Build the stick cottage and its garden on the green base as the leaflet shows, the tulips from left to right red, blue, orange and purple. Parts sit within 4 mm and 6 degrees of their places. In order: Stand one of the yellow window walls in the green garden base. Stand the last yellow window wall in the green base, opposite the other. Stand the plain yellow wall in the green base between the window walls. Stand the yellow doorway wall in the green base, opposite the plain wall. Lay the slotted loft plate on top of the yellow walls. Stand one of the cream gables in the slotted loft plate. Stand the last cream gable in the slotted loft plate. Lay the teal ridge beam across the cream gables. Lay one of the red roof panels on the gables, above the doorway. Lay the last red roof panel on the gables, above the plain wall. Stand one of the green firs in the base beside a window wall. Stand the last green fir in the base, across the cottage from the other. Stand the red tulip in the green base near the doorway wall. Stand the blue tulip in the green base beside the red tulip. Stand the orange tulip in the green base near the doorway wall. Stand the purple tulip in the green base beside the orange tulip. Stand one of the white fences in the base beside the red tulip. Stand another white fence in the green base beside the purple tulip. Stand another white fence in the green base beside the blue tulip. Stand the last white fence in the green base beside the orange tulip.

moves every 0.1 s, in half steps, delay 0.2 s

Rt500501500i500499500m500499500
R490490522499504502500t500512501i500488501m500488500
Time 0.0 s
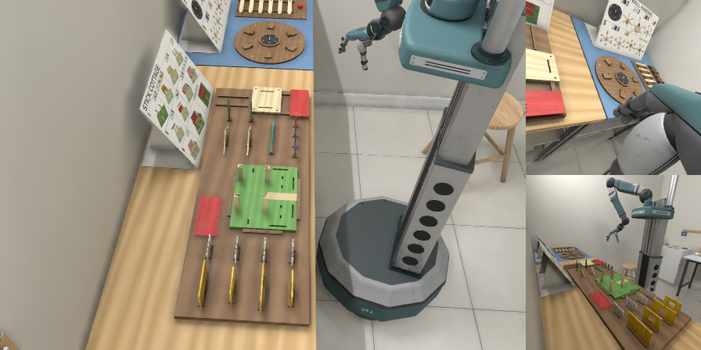C550 R586752592499600500442500581096t515488623i521606624m504606625e581622605

R472474556499510504500t500512501i500486501
R466454578500516507500t500514501i500487500m500488500
R474436581499522512500t500512500i500489500m500488500
R482424577500526514500t500512500i500488500m500488500
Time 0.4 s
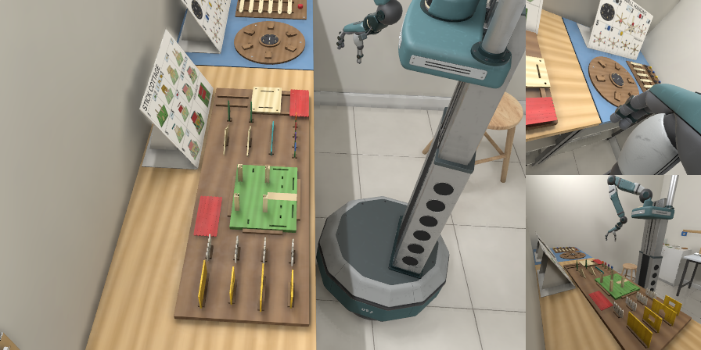C550 R583750598498600499444499583083t515498624i521594626m504597625e583616604

R488420571500526514500t500512500i500488500m500488500
R492416569499526516500t500511500i500488500m500488500
R494412566500526517500t500510500i500488500m500488500
R499410562500526517500t500509500i500488500m500488500
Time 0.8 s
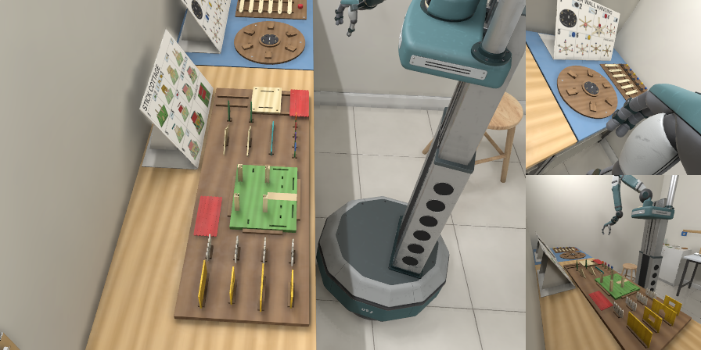C550 R578733615487599500462495592050t515514625i521578625m504580625e593597599

R501406559499526519500t500510500i500495500m500488500
R503404553499526519500t500510500i500494500m500494500
R505402547501526520500t500504500m500496500
R502404550501524520500t500502500i500499500m500499500
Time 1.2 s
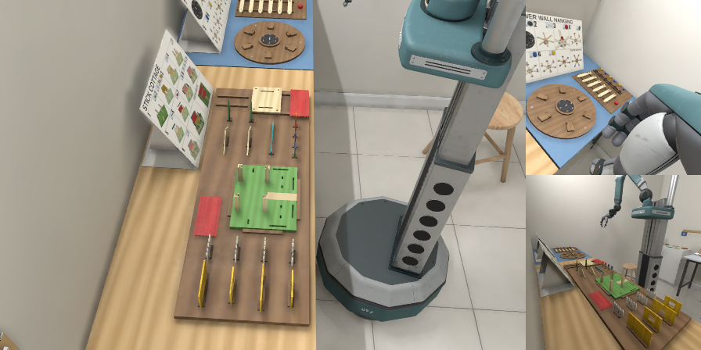C550 R577717627476597503479492597027t515524625i521566626m504567626e604581588

R496410555501522520500t500504499i500497499m500497499
R495434547500516514500t500501500i500499500m500499500
R498470525t500504499i500496499m500498499
R500494507t500501500i500501500m500501500
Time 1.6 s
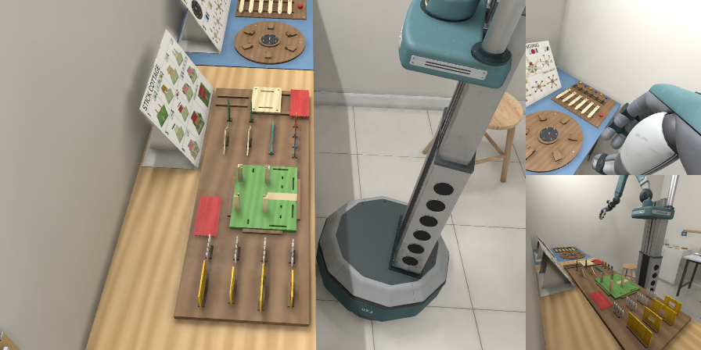C550 R576695639462592509499490599017t515531624i521562625m504562625e613570575

Rt499500500i500501500m500501500
R500500500t500499500m500501500
R500502500
R500508500e500508500
R500516500e500516500
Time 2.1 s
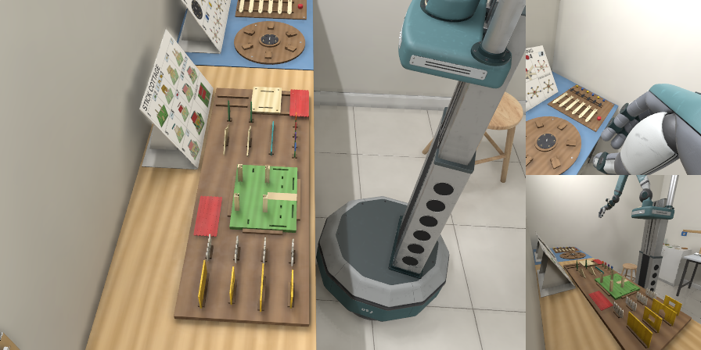C550 R576693640462592509501490600016t515532624i521562625m504563625e615569572

R500524500e501524498
R500530500e501530498
R500538500e501538498
R500544500e500544500
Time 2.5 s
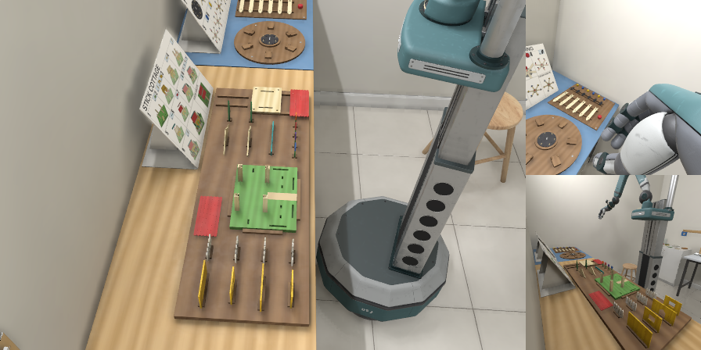C550 R576697640462592509501490600016t515531624i521562625m504563625e614572573

R500550500e498548506
R500554500e495550511
R500548500e498546506
R500546500e499544502
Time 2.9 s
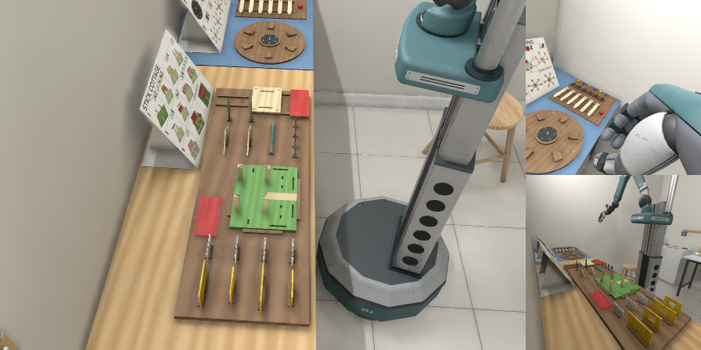C550 R576706640462592509501490599016t515531624i521562625m504563625e614581573

R500544500e500544500
R500544500e500544500
R502544501e500544500
R502542501e501542498
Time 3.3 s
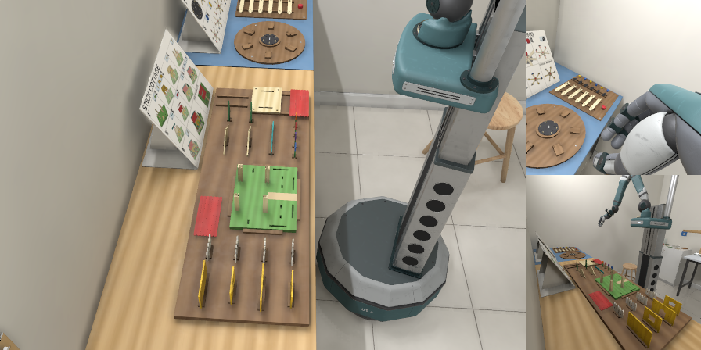C550 R576715640461592509501490599016t515531624i521562625m504563625e614591574

R500542500e500542500
R500542500e500542500
R500540500e501542498
R500544500e500542500
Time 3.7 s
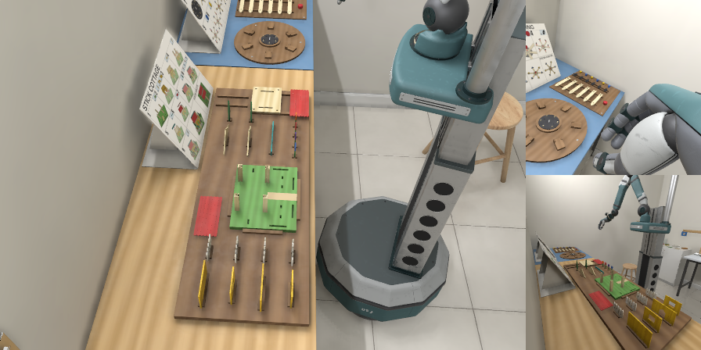C550 R576724641462592509501490599016t515531624i521562625m504563625e614600574

R501544498e500544500
R500542500e501542498
R500542500e500544500
R500542500e500542500
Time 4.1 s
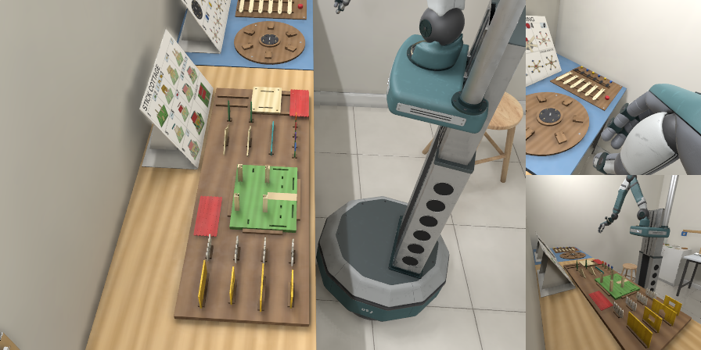C550 R576734640462592509501490599016t515531624i521562625m504563625e614609574

R500542500e500542500
R500540500e501540498
R500542500e500542500
R500542500e501542498
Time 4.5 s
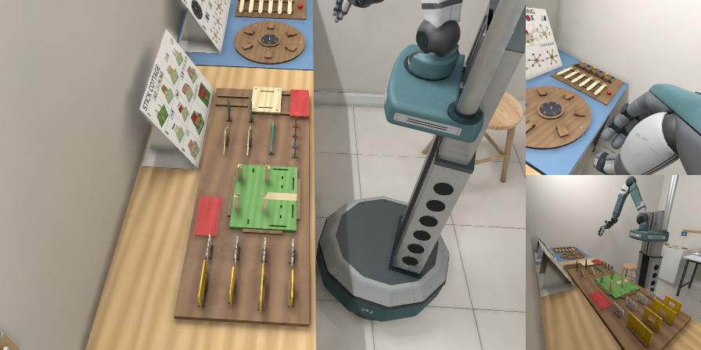C550 R576743640462592509501490599016t515531624i521562625m504563625e614617574

R500542500e501544498
R500542500e500544500
R502544501e499544502
R502542501e500542500
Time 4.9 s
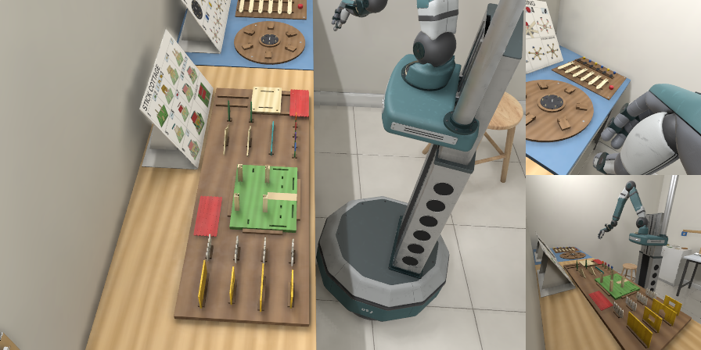C550 R576752640462592509501490599016t515531624i521562625m504563625e614626574

R500540500e501542498
R500540500e501542498
R500544500e499544502
R500542500e500542500
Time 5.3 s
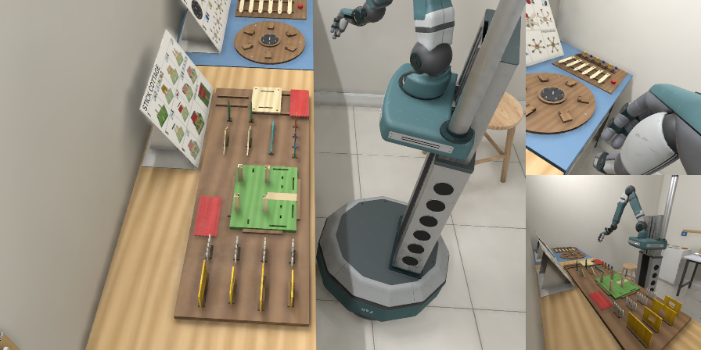C550 R576761640462592509501490599016t515531624i521562625m504563625e614635574

R500542500e500542500
R500542500e501542498
R500540500e503542495
R500532500e506538487
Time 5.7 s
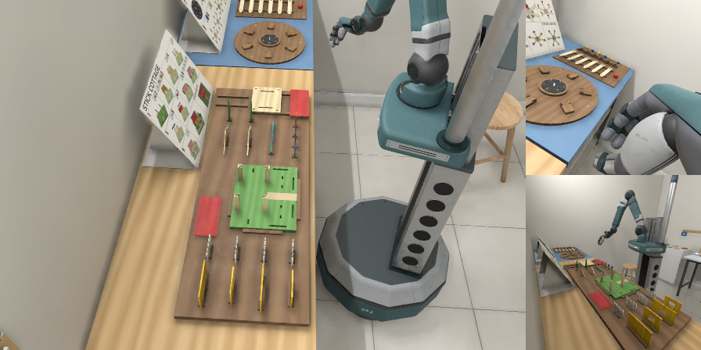C550 R576770640462592509501490599016t515531624i521562625m504563625e614644574

R500524500e504528491
R500516500e502518497
hold
hold
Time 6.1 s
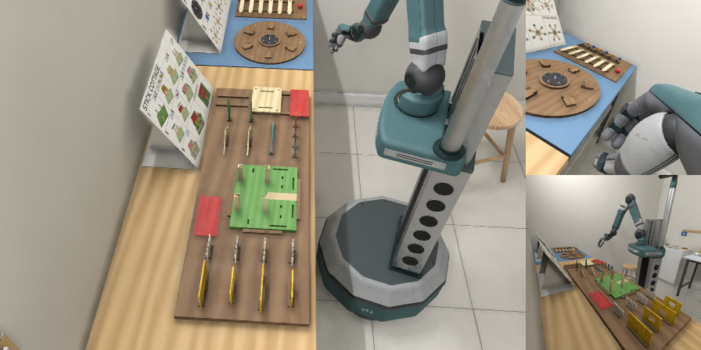C550 R576776640462592509501490599016t515531624i521562625m504563625e615652572

hold
hold
hold
B496500500
B489500500
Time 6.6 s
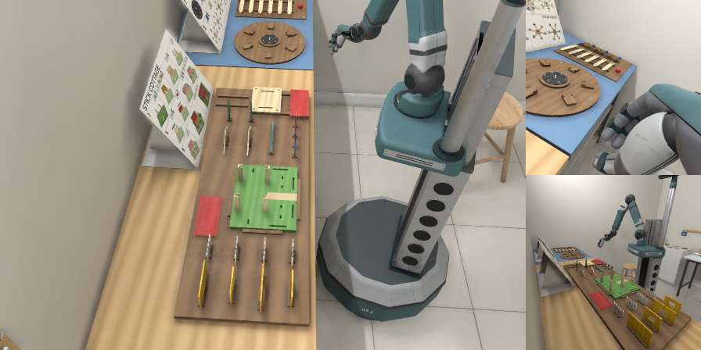C550 R576776641462592509501490600016t515531624i521562625m504563625e615653572

R503500499 B485500500
hold
B497500503
B500500508
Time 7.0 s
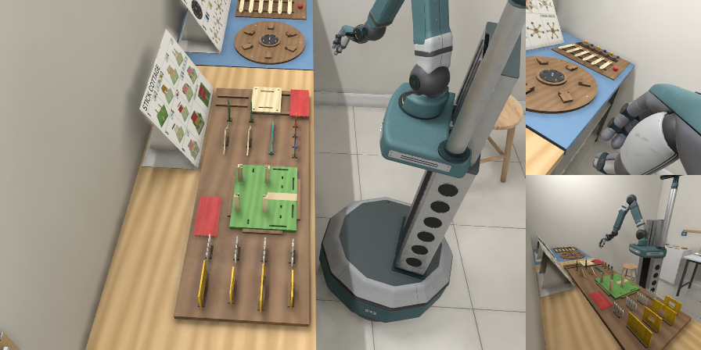C550 R579776639462592509501490599016t515531624i521562625m504563625e618653571

B500500514
B500500520
B500500527
B500500533
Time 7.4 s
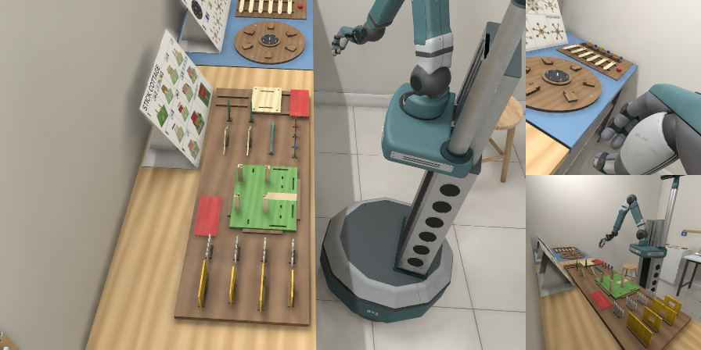C550 R577776637461592508498490599016t515531624i521562625m504563625e618653570

B500500538
R499500497 B500500543
R498500499 B500500549
B500500555
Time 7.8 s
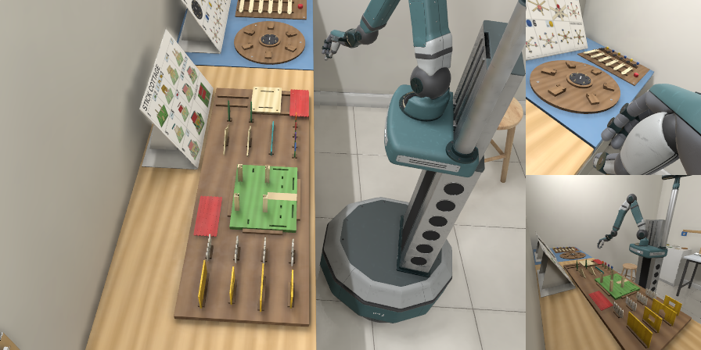C550 R567776630461592505488490599016t515531624i521562625m504563625e615653567

R500500500 B500500559
B500500563
B500500568
B500500572
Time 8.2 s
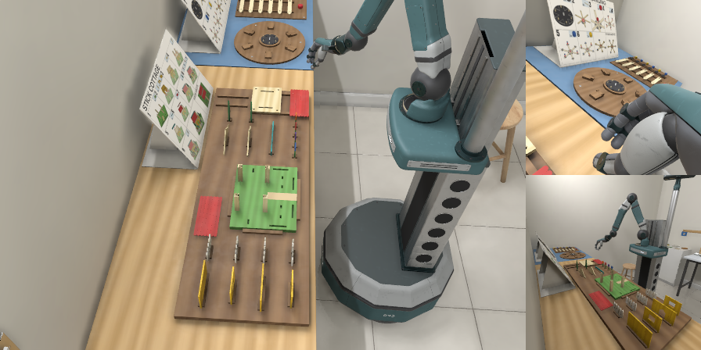C550 R554776617460592499475490596016t515531624i521562625m504563625e610653562

B500500575
R498500499 B500500578
B500500582
B500500584
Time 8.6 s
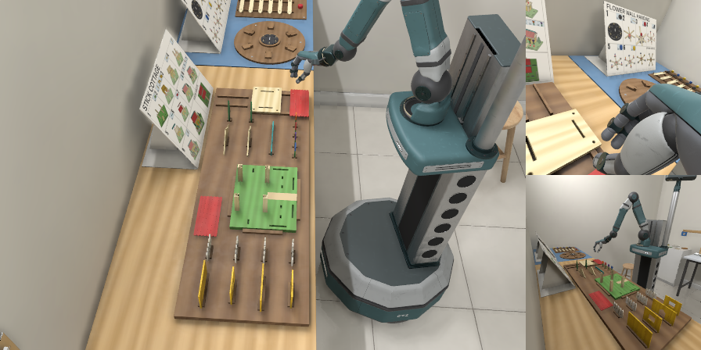C550 R537776593462592490453490588016t515531624i521562625m504563625e605653554

B500500586
B500500587
B500500589
B500500590
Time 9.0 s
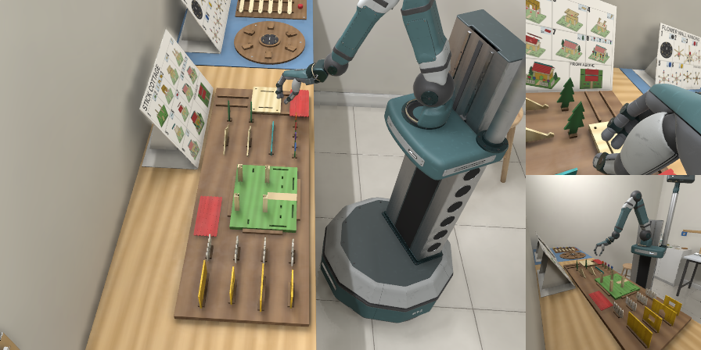C550 R526776565465592481433490574016t515531624i521562625m504563625e601653543

B500500590
B500500590
B500500589
B500500588
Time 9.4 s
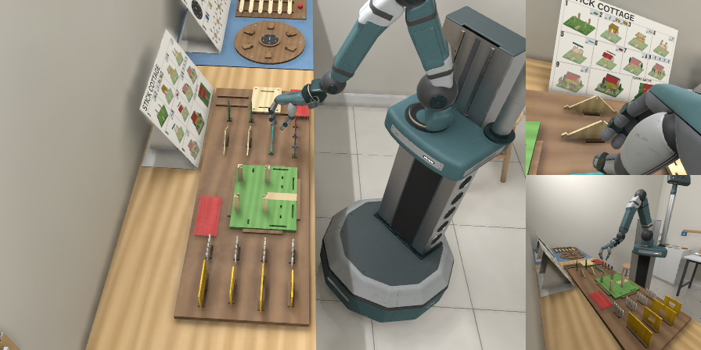C550 R521776532471592472416490554016t515531624i521562625m504563625e600653530

B500500587
B500500585
B500500583
B500500580
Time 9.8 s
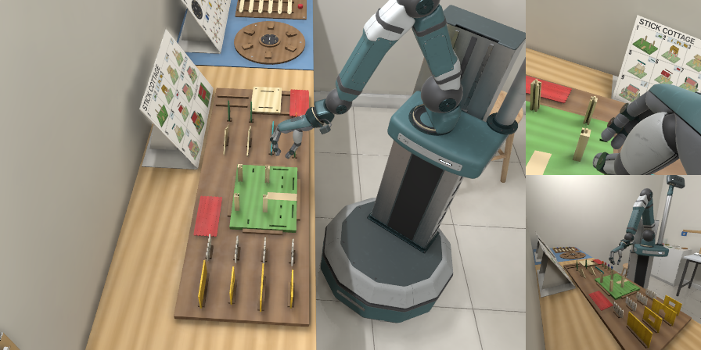C550 R526776500479592466405490531016t515531624i521562625m504563625e602653518

B500500577
B500500573
B500500569
B500500565
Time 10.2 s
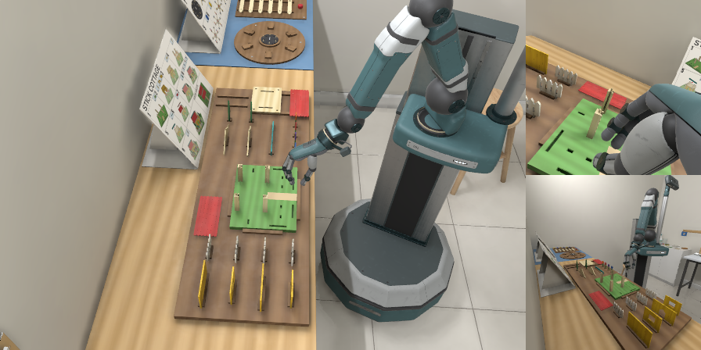C550 R535776476487592463401490511016t515531624i521562625m504563625e606653508

R500500500 B500500561
B500500556
B500500551
R500500500 B500500546
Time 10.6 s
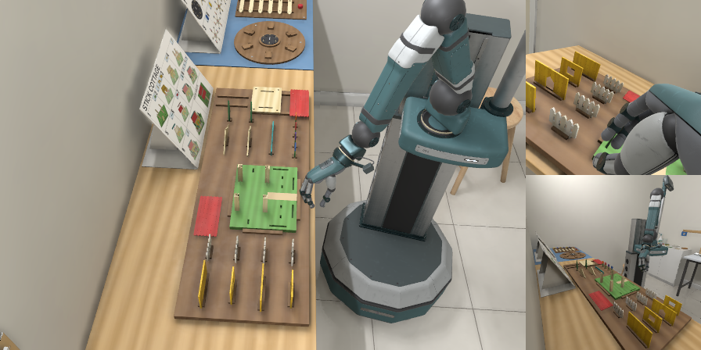C550 R549776454495592461401490490016t515531624i521562625m504563625e612653500

B500500541
B500500535
R499500502 B500500528
B500500522
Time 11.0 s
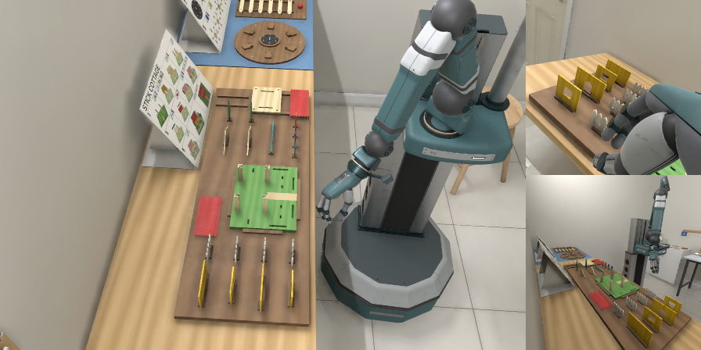C550 R560776442500592460403490478016t515531624i521562625m504563625e617653496

B500500517
B500500511
hold
hold
